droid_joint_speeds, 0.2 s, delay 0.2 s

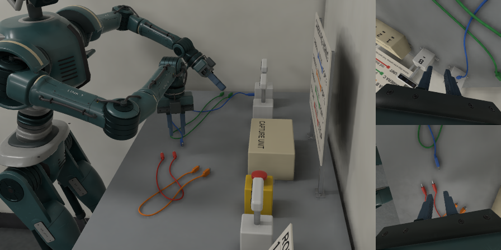R joints 72 10 -79 93 72 -98 156, 418 23 940, 2 -1 -100, 97 24 2, 26. L joints 64 82 -83 107 69 -25 44, 522 368 955, 72 -26 -65, 0 93 -37, 30. Torso joints 427. Base. Camera 704 -1265 1587, -17 89 -43, 98 17 -5

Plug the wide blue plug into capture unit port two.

[-0.14, -0.19, -0.17, -0.32, -0.13, 0.25, -0.06, 0.76, -0.13, 0.13, -0.04, 0.36, 0.06, 0.45, 0.41, 0.73, -0.003, 0.000, 0.000, 0.00]
